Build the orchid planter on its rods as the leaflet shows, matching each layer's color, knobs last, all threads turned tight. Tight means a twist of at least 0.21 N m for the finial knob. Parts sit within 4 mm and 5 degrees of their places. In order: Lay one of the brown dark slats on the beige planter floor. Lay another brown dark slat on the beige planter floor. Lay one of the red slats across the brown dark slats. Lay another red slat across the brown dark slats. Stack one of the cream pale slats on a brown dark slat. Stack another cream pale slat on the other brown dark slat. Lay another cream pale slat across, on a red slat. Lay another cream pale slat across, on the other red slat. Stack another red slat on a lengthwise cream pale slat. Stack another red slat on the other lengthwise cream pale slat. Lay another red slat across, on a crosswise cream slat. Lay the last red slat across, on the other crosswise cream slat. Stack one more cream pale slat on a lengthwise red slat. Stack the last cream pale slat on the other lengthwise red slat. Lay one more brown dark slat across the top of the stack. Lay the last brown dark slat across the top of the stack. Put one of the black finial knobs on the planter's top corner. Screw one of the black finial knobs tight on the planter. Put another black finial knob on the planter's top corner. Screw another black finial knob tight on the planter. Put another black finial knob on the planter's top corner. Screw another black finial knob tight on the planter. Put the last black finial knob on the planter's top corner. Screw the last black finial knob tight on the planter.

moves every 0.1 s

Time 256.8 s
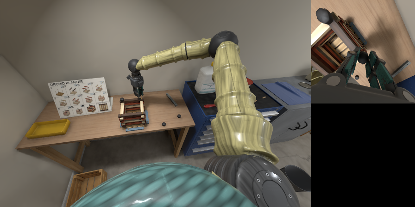C546 R470642419500600500572500570026e576543383 E473546

R500500500
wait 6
R500500499
R502500497
R504500496
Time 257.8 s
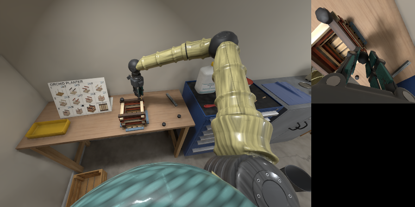C546 R471642419500600500572500570026e577543383 E473546

R505500496
R504500496
R504501495
R504501495
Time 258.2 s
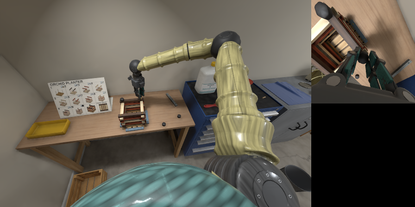C546 R473642417500600500572500570026e579543382 E473546

R504501496
R503502497
R502504497
R501505498
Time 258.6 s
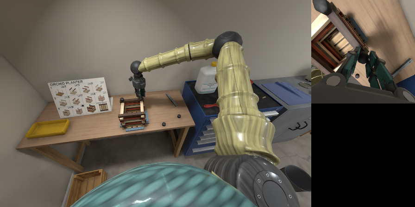C546 R474644416500600500572500570026e581543382 E473546

R500505499
R500505500
R500506500
R499505499
